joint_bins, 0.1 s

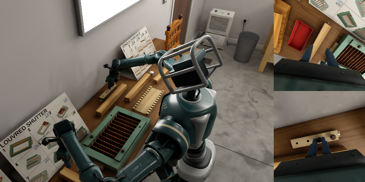R joints 93 34 -108 62 -88 62 -150, 645 -272 50, 28 0 -96, 0 -100 0, 15. L joints 106 77 -94 103 -84 100 -138, 410 414 185, 1 0 -100, 27 -96 0, 43. Torso joints 378. Base. Camera -104 829 1075, 34 -70 -63, -89 -46 3

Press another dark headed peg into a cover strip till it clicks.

133 129 127 130 131 131 128 1 128 128 128 128 128 128 128 99 128 128 128 128
